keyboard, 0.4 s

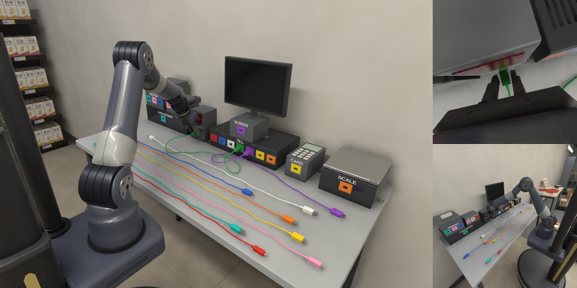R -103 497 1165, 32 88 35, 74 0 -67, 28. Base. Camera 551, 0 44 90, 100 0 0

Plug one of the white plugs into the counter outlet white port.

> a10 r17 s9 q1
